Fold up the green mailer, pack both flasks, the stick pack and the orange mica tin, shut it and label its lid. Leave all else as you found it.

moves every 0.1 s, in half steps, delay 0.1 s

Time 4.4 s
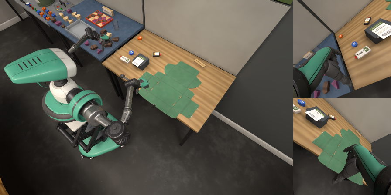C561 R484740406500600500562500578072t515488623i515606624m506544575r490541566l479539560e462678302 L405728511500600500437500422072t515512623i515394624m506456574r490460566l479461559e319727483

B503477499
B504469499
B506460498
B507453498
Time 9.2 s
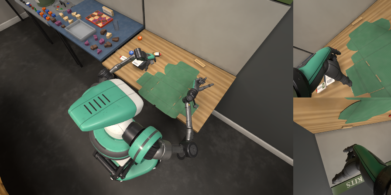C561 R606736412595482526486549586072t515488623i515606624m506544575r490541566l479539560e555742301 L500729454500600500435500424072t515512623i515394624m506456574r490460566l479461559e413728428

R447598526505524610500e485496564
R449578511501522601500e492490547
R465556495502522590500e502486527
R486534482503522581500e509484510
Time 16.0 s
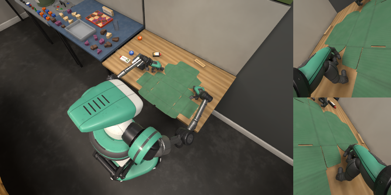C561 R592781412499599511490489599026t516519606i516575608m506544575r490541566l478539560e553739314 L516778477510599502401510490026t516482606i516425607m506456574r490460566l479461559e425737422

Lt501501502
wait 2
R503506503
R503510503
hold
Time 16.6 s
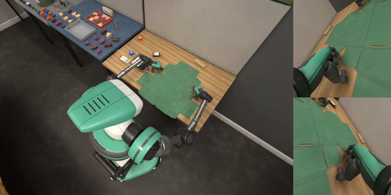C561 R592782412499599511490489599026t516519606i516575608m506544575r490541566l478539560e553739314 L516778477510599501401511490025t516481606i516425607m506456574r490460566l479461559e425737422

Lt502502502
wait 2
R498506507 L504520494
R494506513 L510512491
R488506514 L515510489
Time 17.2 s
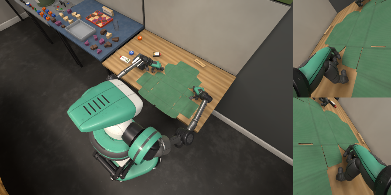C561 R592782413499599511490489599026t516519606i516575608m506544575r490541566l478539560e553739315 L517778477510599501401510490026t515482606i516425607m506456574r490460566l479461559e425737422

R485504513 L518510486
R490502509 L513508489
R496498506 L506504494t503500501
Rt501500501
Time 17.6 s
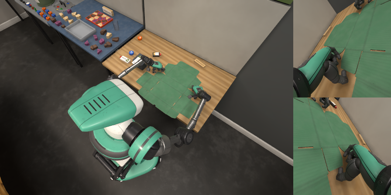C561 R590782415499599511490489599026t515518606i516575608m506544575r490541566l478539560e553740315 L519777476510599501401511490027t515483607i516425607m506456574r490460566l479461559e426738422

Rt502500500
Lt504499501
hold
Lt504499500 B500499500
Rt502501500 B503491500
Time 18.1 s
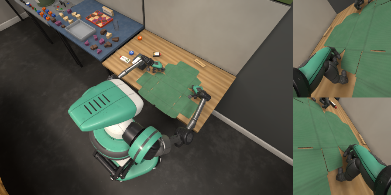C561 R590782415499599511490489599027t516518607i516575608m506544575r490541566l478539560e553739315 L519777476511599501401511490027t516483607i516425607m506456574r490460566l479461559e426738422

B508476500
Lt504498500 B512462500
Rt502502499 B514456499
B513460499
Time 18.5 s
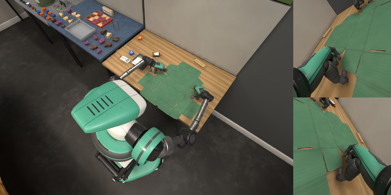C561 R600782411499599511490489599027t516518607i516575608m506544575r490541566l478539560e565739310 L528777472511599501401511490027t516483607i516425607m506456574r490460566l479461559e438738416

B509473500
Lt503497499
hold
hold
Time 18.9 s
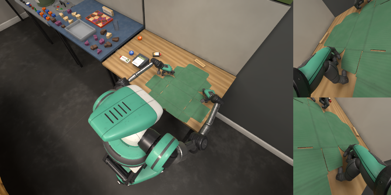C561 R611782406499599511490489599026t516518606i516575608m506544575r490541566l478539560e573739307 L540777467510599501401510491026t516482607i516425607m506456574r490460566l479461559e445738413

hold
Rt503502499
hold
Rt503502499 Lt503498500
